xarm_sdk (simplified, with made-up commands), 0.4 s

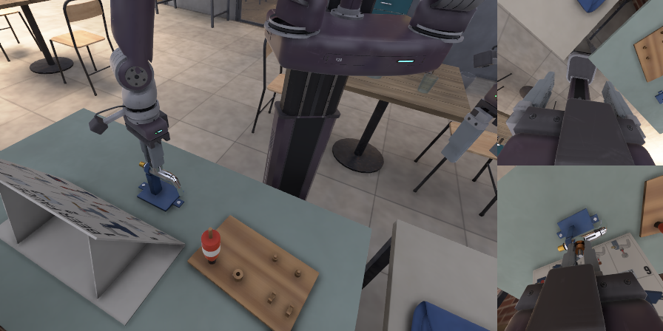R 212 -525 144, 1 0 -100, 76 65 1, 18. L 406 83 309, 0 0 -100, 0 -100 0, 94. Base. Camera 689 -393 583, -70 15 -70, 14 99 7
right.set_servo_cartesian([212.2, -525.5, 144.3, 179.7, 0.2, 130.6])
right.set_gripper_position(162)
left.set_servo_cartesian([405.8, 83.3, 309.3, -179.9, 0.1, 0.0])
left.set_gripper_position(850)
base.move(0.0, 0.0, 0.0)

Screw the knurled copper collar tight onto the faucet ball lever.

right.set_servo_cartesian([211.7, -525.3, 144.1, 179.8, -0.3, 129.0])
right.set_gripper_position(252)
left.set_servo_cartesian([405.8, 83.3, 309.3, -180.0, 0.2, 0.0])
base.move(-0.2, 0.0, 0.0)
